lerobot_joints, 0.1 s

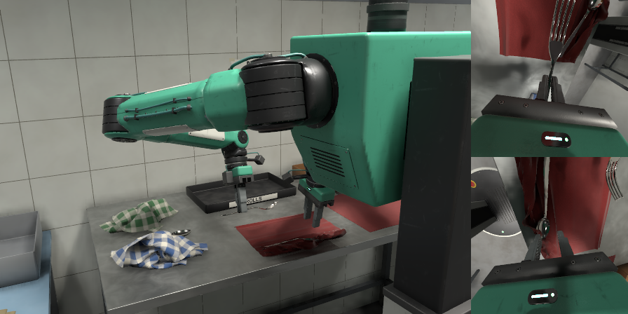R joints 70 23 -112 132 47 -87 30, 324 -59 75, 18 -2 -98, 98 -8 18, 34. L joints 79 29 -105 102 96 -84 -20, 445 105 102, -38 9 -92, -92 3 38, 8. Torso joints 781. Base. Camera -508 642 567, 85 -46 -27, -48 -87 -3
{"right_j1.pos": 70.1, "right_j2.pos": 23.4, "right_j3.pos": -112.1, "right_j4.pos": 131.6, "right_j5.pos": 47.0, "right_j6.pos": -87.1, "right_j7.pos": 30.2, "right_grip.pos": 31, "left_j1.pos": 79.1, "left_j2.pos": 28.5, "left_j3.pos": -104.9, "left_j4.pos": 102.1, "left_j5.pos": 96.2, "left_j6.pos": -83.9, "left_j7.pos": -20.1, "left_grip.pos": 7, "t1.pos": 781.3, "forward.pos": 0.0, "left.pos": 0.0, "turn_left.pos": 0.0}

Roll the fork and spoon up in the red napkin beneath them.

{"right_j1.pos": 70.3, "right_j2.pos": 23.8, "right_j3.pos": -109.9, "right_j4.pos": 129.1, "right_j5.pos": 52.1, "right_j6.pos": -84.6, "right_j7.pos": 27.5, "right_grip.pos": 31, "left_j1.pos": 80.5, "left_j2.pos": 32.5, "left_j3.pos": -105.9, "left_j4.pos": 107.7, "left_j5.pos": 89.3, "left_j6.pos": -79.6, "left_j7.pos": -18.2, "left_grip.pos": 5, "t1.pos": 781.0, "forward.pos": 0.0, "left.pos": 0.0, "turn_left.pos": 0.0}
